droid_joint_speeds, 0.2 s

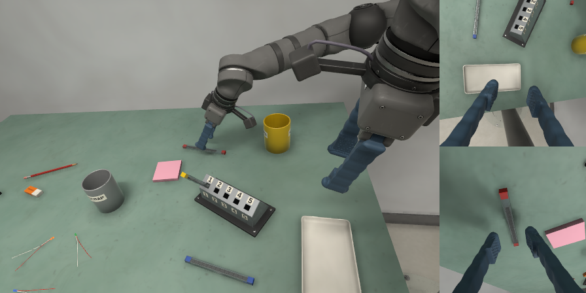R joints 79 10 -85 49 -144 76 28, 801 -95 52, 50 -3 -86, 7 100 0, 41. L joints 88 50 -64 125 -128 121 29, 452 168 253, 22 -17 -96, -9 -98 15, 46. Camera 491 464 533, 33 -70 -63, -94 -31 -15

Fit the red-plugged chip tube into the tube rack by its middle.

[-0.09, -0.18, 0.05, -0.41, 0.06, -0.21, -0.13, 0.77, 0.00, 0.00, 0.00, 0.00, 0.00, 0.00, 0.00, 0.63]
